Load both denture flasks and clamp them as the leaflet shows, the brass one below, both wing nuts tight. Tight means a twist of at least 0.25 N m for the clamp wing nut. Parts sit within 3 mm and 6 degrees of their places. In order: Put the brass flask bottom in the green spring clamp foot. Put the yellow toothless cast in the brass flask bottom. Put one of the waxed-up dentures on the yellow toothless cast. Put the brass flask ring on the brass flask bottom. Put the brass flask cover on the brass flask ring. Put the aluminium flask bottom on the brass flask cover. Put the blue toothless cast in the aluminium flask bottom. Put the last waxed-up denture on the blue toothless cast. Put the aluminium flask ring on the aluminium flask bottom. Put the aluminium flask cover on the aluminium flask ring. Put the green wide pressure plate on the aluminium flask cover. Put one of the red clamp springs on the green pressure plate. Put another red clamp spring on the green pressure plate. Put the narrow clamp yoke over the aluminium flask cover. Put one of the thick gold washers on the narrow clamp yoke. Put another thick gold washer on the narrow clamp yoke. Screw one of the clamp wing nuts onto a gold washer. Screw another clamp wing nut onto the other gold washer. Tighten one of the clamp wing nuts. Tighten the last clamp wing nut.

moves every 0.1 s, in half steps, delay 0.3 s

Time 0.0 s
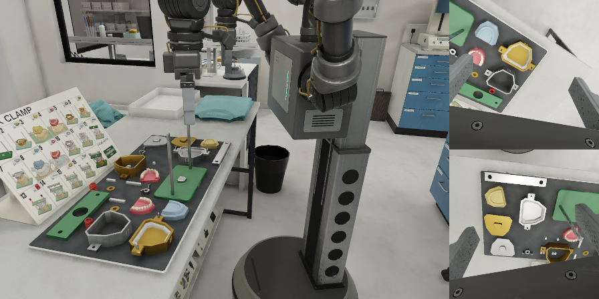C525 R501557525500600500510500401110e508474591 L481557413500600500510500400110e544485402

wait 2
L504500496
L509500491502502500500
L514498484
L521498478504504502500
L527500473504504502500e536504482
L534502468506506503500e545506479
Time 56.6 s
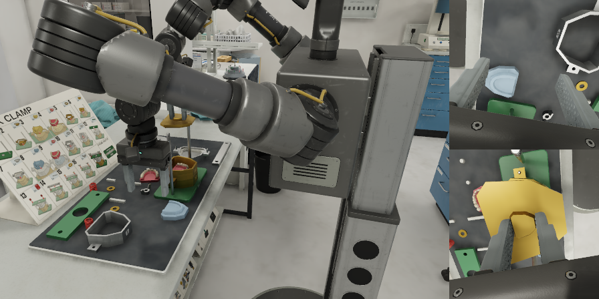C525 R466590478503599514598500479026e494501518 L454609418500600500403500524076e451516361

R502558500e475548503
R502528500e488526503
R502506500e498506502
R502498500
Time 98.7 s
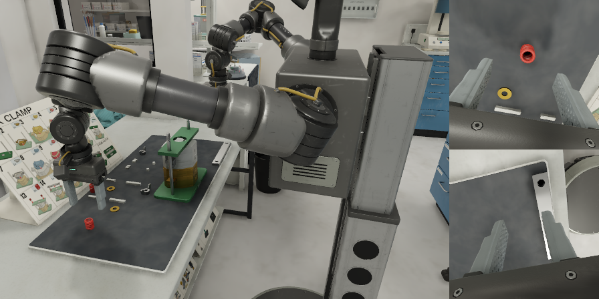C525 R494608551500600500597500477040e535520592 L412625422500600500403500524070e443529376

R500500500
hold
hold
hold
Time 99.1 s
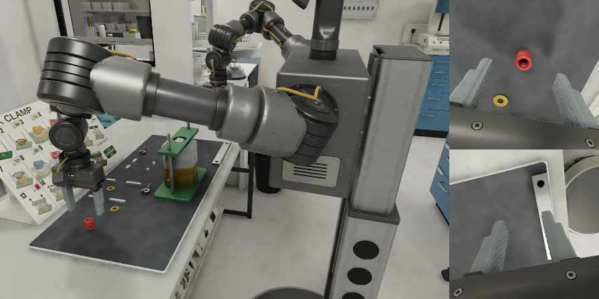C525 R494608551500600500597500477040e535520592 L412626422500600500403500524070e443530376

hold
L500500502
L500500502
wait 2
L502504500500500500466
L502510498
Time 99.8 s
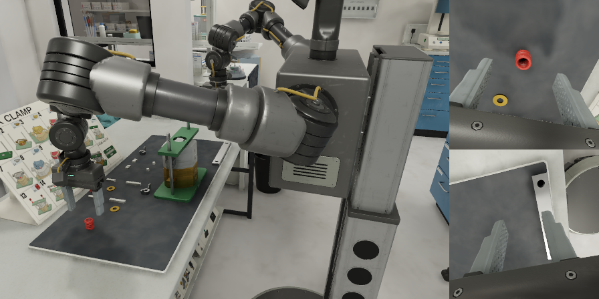C525 R494608551500600500597500477040e535520592 L412626423500600500403500524070e443530376

L502518498
L500526500
L500530500
L500530500
L500528500
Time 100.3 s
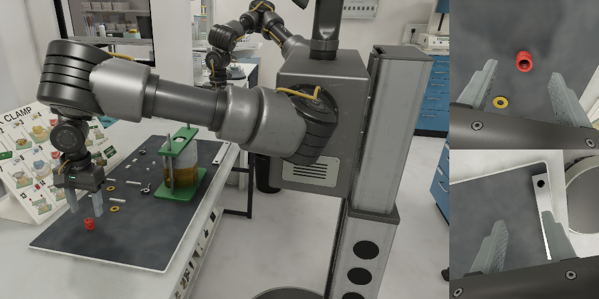C525 R494608551500600500597500477040e535520592 L412628423500600500403500524045e443532376

L500522500
L500516500e496520496
L500512500e497522494
Le497518494
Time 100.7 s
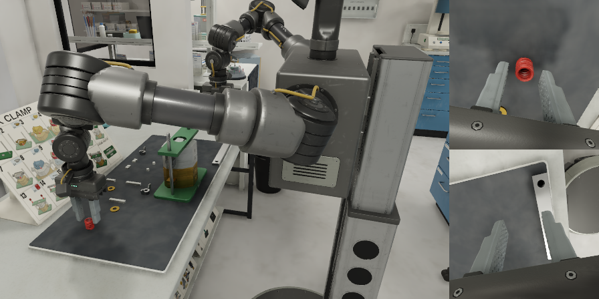C525 R494608551500600500597500477040e535520592 L412634423500600500403500524036e442536377

hold
hold
hold
hold
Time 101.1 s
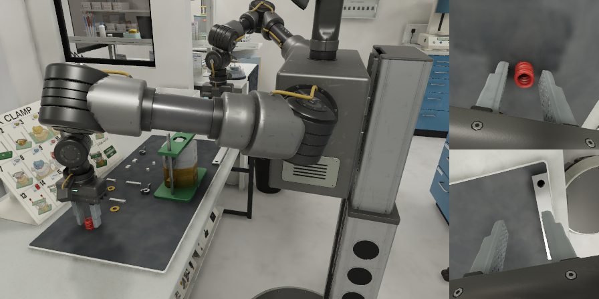C525 R494608551500600500597500477040e535519592 L412636423500600500403500524036e441539376

L502500498500500500464
hold
L500500500
hold
hold
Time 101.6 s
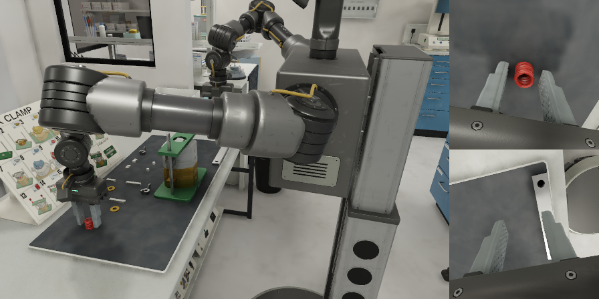C525 R494608551500600500597500477040e535519592 L412636423500600500403500524036e441539375

hold
L502484500
L504458502
L514432518
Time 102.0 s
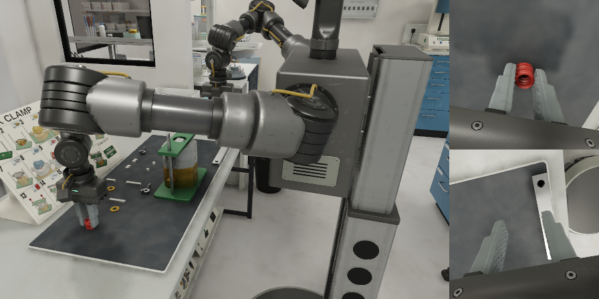C525 R494608551500600500597500477040e535519592 L412636423500600500403500524020e441539376

L533416542
L551414566e512442536
L563424582e512444550
L568436589e511454560
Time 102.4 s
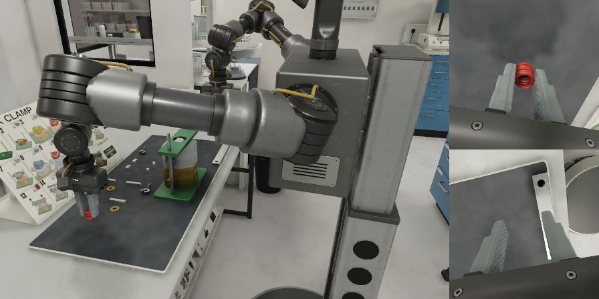C525 R494608551500600500597500477040e535519592 L415625426499600500403499524020e442532376

L570440591500500498500e513458564
L572442589e522444571
L572442589e528442574
L572440591e529450576
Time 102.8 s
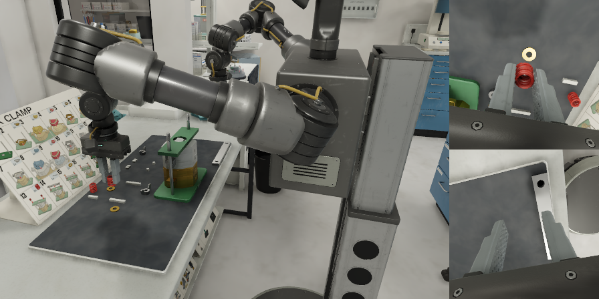C525 R494608551500600500597500477040e535519592 L428611443499600500403499524020e445522387

L572442591e531460576
L570442591
L570442591e545456578
L572440591e557448579
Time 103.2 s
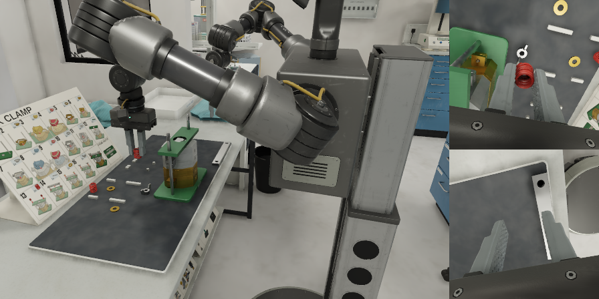C525 R494608551500600500597500477040e535519592 L443599461500600500403500524020e451511402

L572442591e561452580
L572444591
L572446591
L563460580
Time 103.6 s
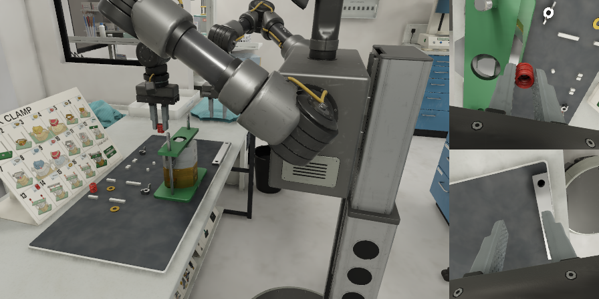C525 R494608551500600500597500477040e535519592 L457587479500600500403500524020e461502418

L549482562
L530502538
L514508516
L502506502
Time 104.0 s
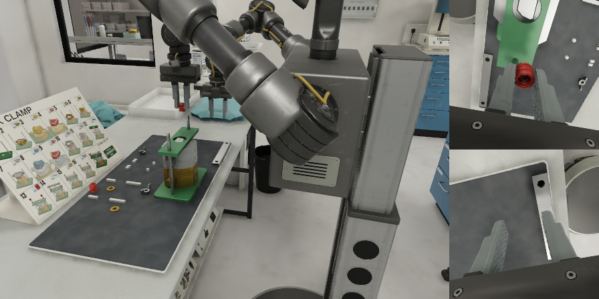C525 R494608551500600500597500477040e535519592 L469579495500600500403500524020e472499433

hold
hold
L500500500
hold
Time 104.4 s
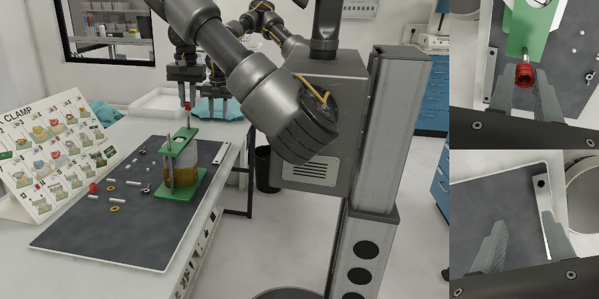C525 R494608551500600500597500477040e535519592 L471581497500600500403500524020e473500435

hold
hold
L500500498
L500500498
hold
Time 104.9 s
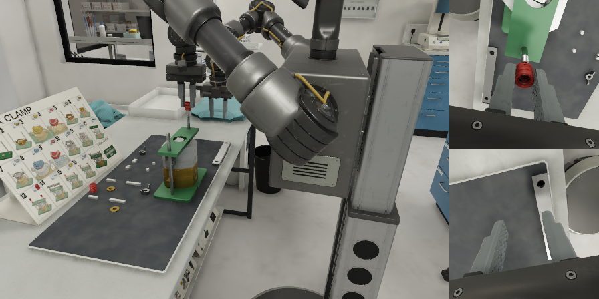C525 R494608551500600500597500477040e535519592 L471581497500600500403500524020e473500435

hold
L500506498
L500510498
L500518500
L500524500
L500540500
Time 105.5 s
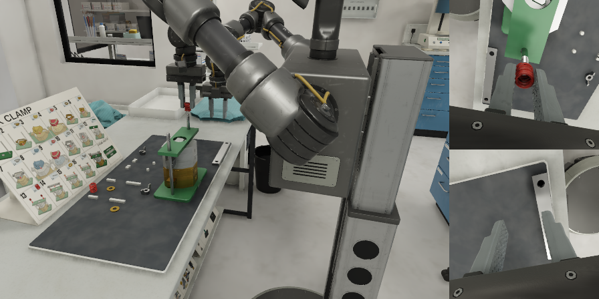C525 R494608551500600500597500477040e535519592 L471582497500600500403500524020e472501435

L500552500
L500556498e483528506
L500548498
L500532500
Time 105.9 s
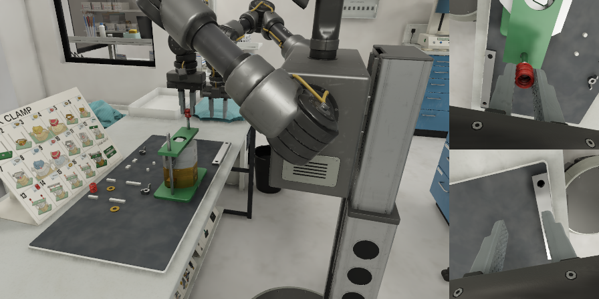C525 R494608551500600500597500477040e535519592 L471589497500600500403500524020e469505436

L502520500
hold
L500500500
hold
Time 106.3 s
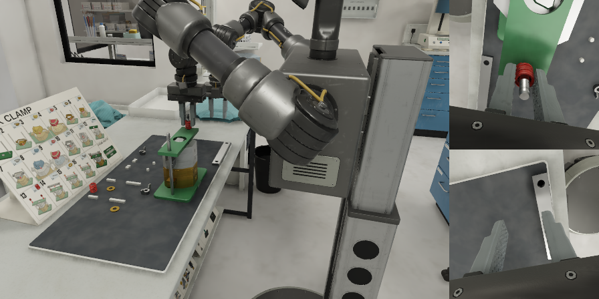C525 R494608551500600500597500477040e535519592 L471597497500600500403500524020e467509437

hold
L500500500500500500516
hold
hold
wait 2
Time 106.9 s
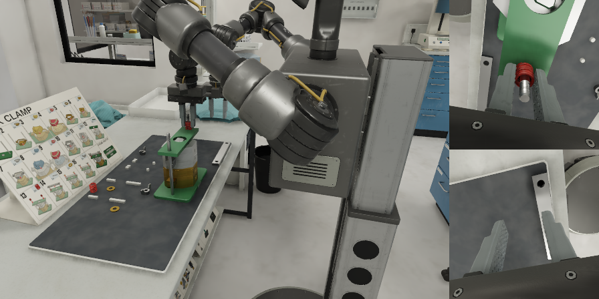C525 R494608551500600500597500477040e535520592 L471597497500600500403500524020e467509437

hold
R501508488 L500484498
R506522466 L500458498
R511542441 L485436492500502500500
R516560419 L460426481500504500500
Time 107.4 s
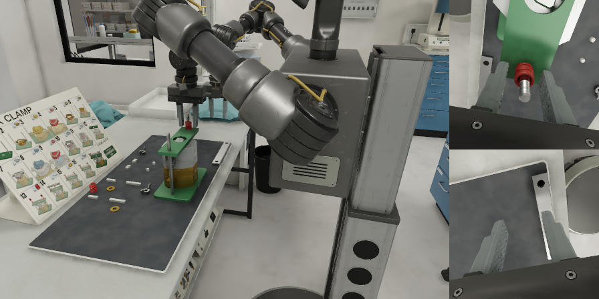C525 R494609551500600500597500477040e534520592 L471596497500600500403500524036e467509437

R516566417 L429450469500506500500
R512558435 L408498459500508500500
R505542460498500500500 L396542456500510500500
R502524484 L396562456500512500500e459534473
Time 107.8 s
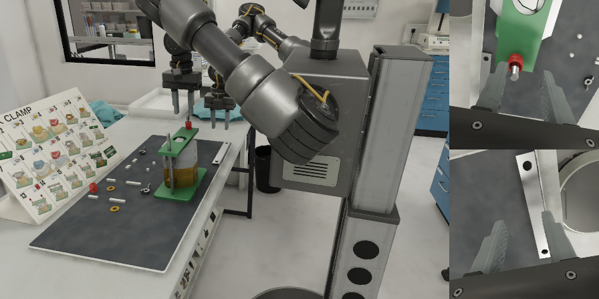C525 R497619537500600501597500477040e520524586 L464583494500600500403500526036e469502432

R500510496 L398566458500512500500e462536477
R502502500 L400564456500510502500
L400564456500510502500
L398566456500510502500
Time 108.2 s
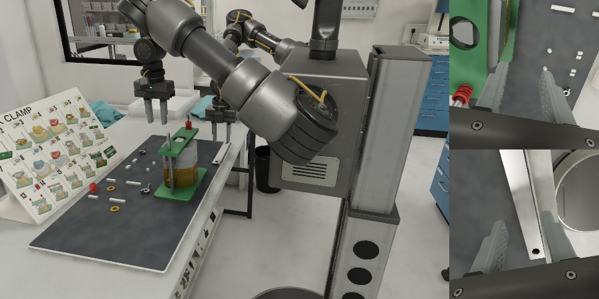C525 R497625532500600500597500477040e514528583 L443594486501600500406501534036e461508426

L396566456500510500500
L398564456500510500500
L400564458502510502500e468578500
L400568458502510502500e471596511
